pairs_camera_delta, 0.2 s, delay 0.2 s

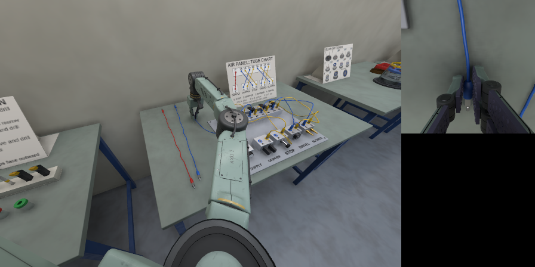R -40 -107 852, -8 69 72, -91 25 -34, 11. Base. Camera 1354, 0 -72 -69

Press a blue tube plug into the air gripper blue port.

position x=+2 y=-39 z=-48 rotation rx=+4.8 ry=-4.7 rz=-6.0 grip=-11 | base forward=+0 left=+0 turn_left=+0.0
